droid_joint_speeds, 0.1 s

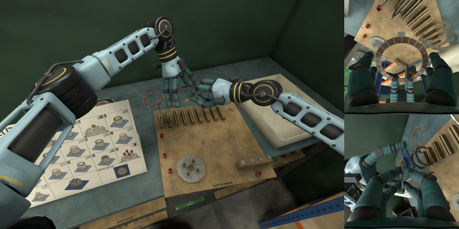R joints 66 42 -73 97 -81 32 -30, 561 9 260, 33 83 -44, -16 -41 -90, 0, tips 19 -5 131, 19 8 130, -19 7 131, -19 -5 130. L joints 83 15 -72 49 -81 93 12, 577 53 241, -17 -39 -90, 92 -38 0, 112, tips 19 65 132, 19 -65 131, -19 -65 131, -19 65 132. Torso joints 748. Base. Head 10 50. Camera 131 13 644, 64 11 -76, 17 -98 0

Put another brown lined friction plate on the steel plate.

[0.00, 0.00, 0.00, 0.00, 0.00, 0.00, 0.00, 1.00, 0.000, 0.000, 0.000, 0.000, 0.000, 0.000, 0.000, 0.000, 0.000, 0.000, 0.000, 0.000, 0.00, 0.00, 0.00, 0.00, 0.00, 0.00, 0.00, 0.23, 0.000, 0.000, 0.000, 0.000, 0.000, 0.000, 0.000, 0.000, 0.000, 0.000, 0.000, 0.000, 0.000, 0.000, 0.000, 0.00, 0.00, 0.00]
